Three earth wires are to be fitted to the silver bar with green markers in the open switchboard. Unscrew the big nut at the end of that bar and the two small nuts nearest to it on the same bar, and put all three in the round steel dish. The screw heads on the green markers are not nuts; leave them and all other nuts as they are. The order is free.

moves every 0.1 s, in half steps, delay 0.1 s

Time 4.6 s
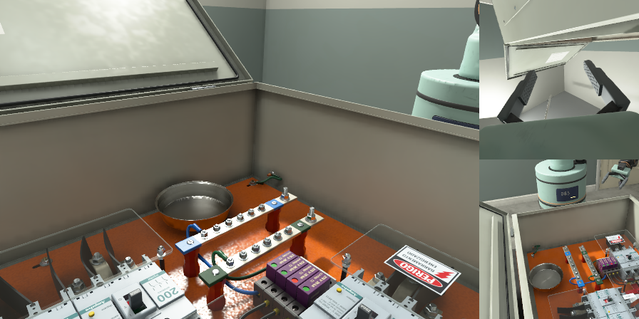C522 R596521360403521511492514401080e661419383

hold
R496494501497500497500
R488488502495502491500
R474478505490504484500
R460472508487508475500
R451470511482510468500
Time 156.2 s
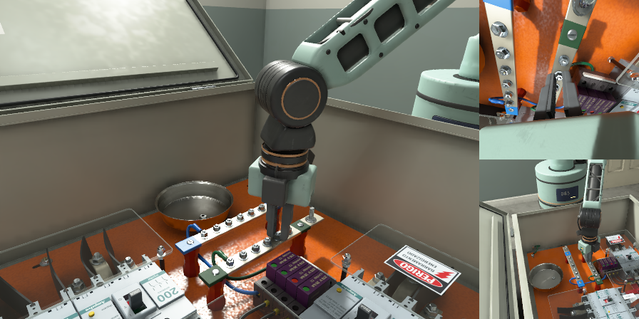C522 R518582357500600500597500476010e591468384

R502498499500360500497
R502498499500360500500e481482524
R502498499499358498500
R502498499499360498500
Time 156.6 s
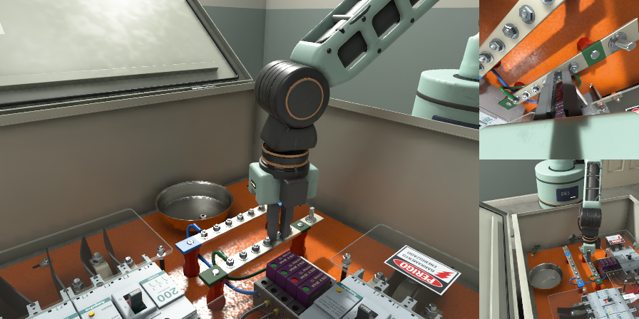C522 R518582357500600501587500549009e588466388

R502498499499358498500
R502498499499358498500
R502498499498358501500
R502498499500360500500
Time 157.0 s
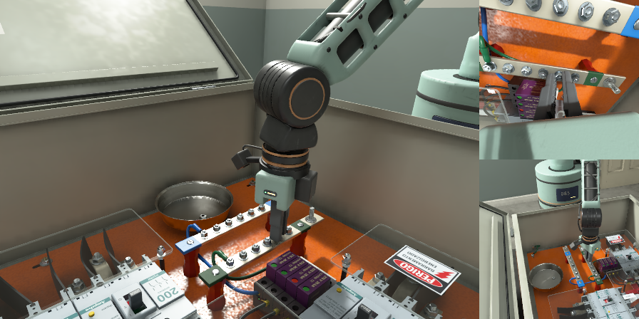C522 R518582357500600501529499596009e584464393

R502498499499360498500
R502498499499360498500
R502498499499358498500
R502498499500364500500
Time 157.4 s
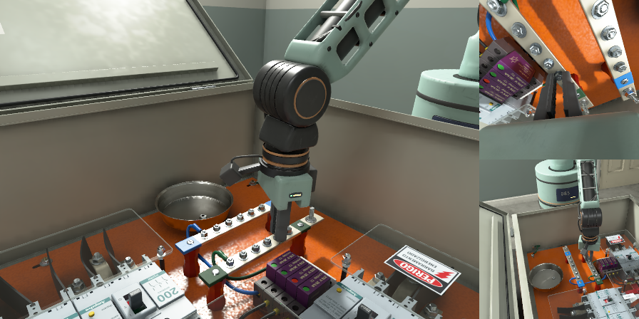C522 R518582357500600500455500590009e580463398

R502498499500392500500
R502498499500428500506
hold
hold
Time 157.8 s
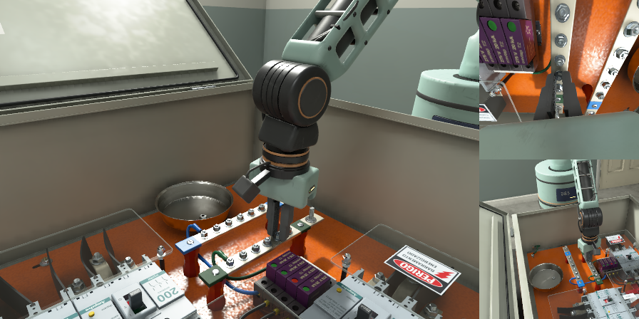C522 R518582357499600500414499552009e577462401

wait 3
R500498500500500500500
hold
hold
R500498500500534500500
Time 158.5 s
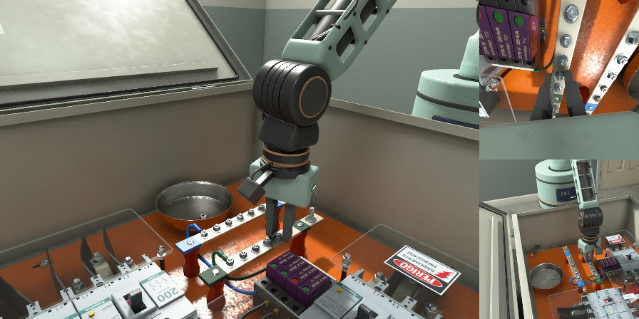C522 R518582357500600500412500548015e577462401

R501496502500568500500
R500494500500598500500
R500494500500608500500
R500494500500612500500
